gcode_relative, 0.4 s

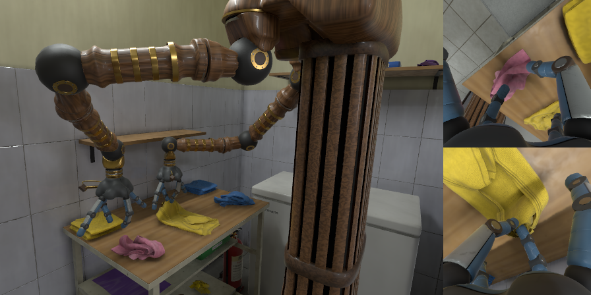R 652 6 94, 0 0 -100, 99 13 0, 0, tips 0 -9 180, 115 0 177, 0 11 180, -129 0 171. L 577 355 128, 0 0 -100, 99 12 0, 55, tips 0 37 179, 146 0 157, 0 -37 179, -143 0 161. Base. Camera -284 890 592, 57 -81 -17, -82 -58 3

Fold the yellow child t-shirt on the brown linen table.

T1 G91 G1 X-36.5 Y-2.2 Z17.8 A0.1 B0.2 C0.5 S0.0
T2 G91 G1 X0.0 Y0.0 Z0.0 A0.0 B0.0 C0.0 S55.0
